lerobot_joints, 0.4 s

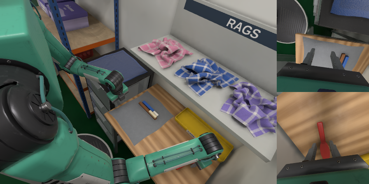R joints 18 10 12 85 6 -105 -9, 566 -410 851, 0 0 -100, 8 100 0, 41. L joints 19 17 -59 115 16 -106 -16, 396 38 881, 17 3 -98, 97 19 17, 52. Torso joints 790. Base. Camera 188 -430 1575, 38 54 -76, 87 -48 9
{"right_j1.pos": 18.1, "right_j2.pos": 9.9, "right_j3.pos": 12.4, "right_j4.pos": 85.5, "right_j5.pos": 5.5, "right_j6.pos": -105.0, "right_j7.pos": -8.9, "right_grip.pos": 37, "left_j1.pos": 18.8, "left_j2.pos": 17.4, "left_j3.pos": -58.8, "left_j4.pos": 115.2, "left_j5.pos": 16.1, "left_j6.pos": -105.9, "left_j7.pos": -15.8, "left_grip.pos": 47, "t1.pos": 790.3, "forward.pos": 0.0, "left.pos": 0.0, "turn_left.pos": 0.0}

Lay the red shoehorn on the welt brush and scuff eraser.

{"right_j1.pos": 16.0, "right_j2.pos": 9.5, "right_j3.pos": 12.4, "right_j4.pos": 83.7, "right_j5.pos": 5.6, "right_j6.pos": -101.0, "right_j7.pos": -9.1, "right_grip.pos": 36, "left_j1.pos": 18.8, "left_j2.pos": 17.4, "left_j3.pos": -58.8, "left_j4.pos": 115.2, "left_j5.pos": 16.1, "left_j6.pos": -105.9, "left_j7.pos": -15.8, "left_grip.pos": 47, "t1.pos": 790.4, "forward.pos": 0.0, "left.pos": -0.1, "turn_left.pos": 0.0}
